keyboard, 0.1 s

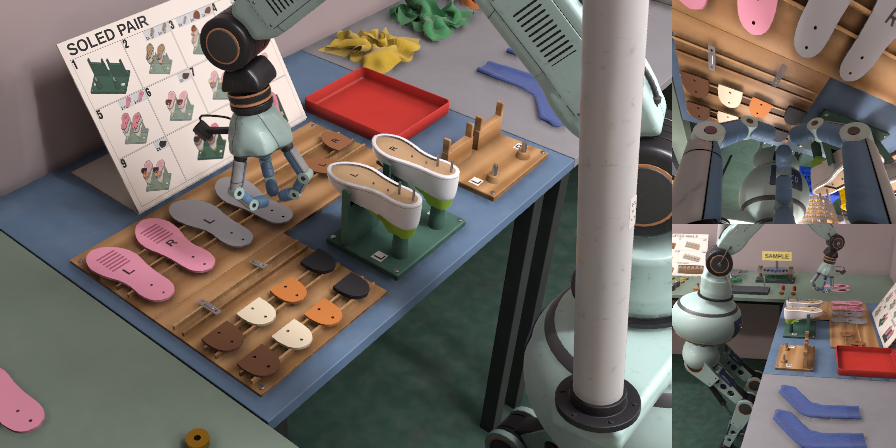R -85 725 1005, 18 98 -12, 75 -5 66, 17, tips 0 -19 131, 13 8 130, -14 8 130. Base. Camera 849, 0 61 79, 100 -1 0

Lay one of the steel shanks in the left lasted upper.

> a4 f13 s1 e4 l1 z7
